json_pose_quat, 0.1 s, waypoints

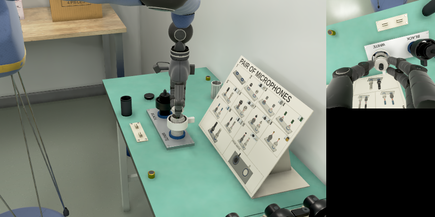R 625 -323 927, -2 -1 -100, 37 93 -2, 33, tips 0 -28 176, 15 27 178, -15 27 178. Base. Camera 138 -1417 1576, 32 82 -48, 93 -37 0
{"arm": {"position": [0.625, -0.323, 0.927], "rotation": [0.010, -0.190, -0.982, 0.006], "gripper": 0.033, "thumb": [0.000, -0.028, 0.176], "index": [0.015, 0.027, 0.178], "middle": [-0.015, 0.027, 0.178]}, "base": [0.000, 0.000, 0.000]}

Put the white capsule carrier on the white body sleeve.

{"arm": {"position": [0.625, -0.323, 0.921], "rotation": [0.010, -0.190, -0.982, 0.005], "gripper": 0.018, "thumb": [0.000, -0.022, 0.175], "index": [0.015, 0.022, 0.177], "middle": [-0.015, 0.022, 0.176]}}
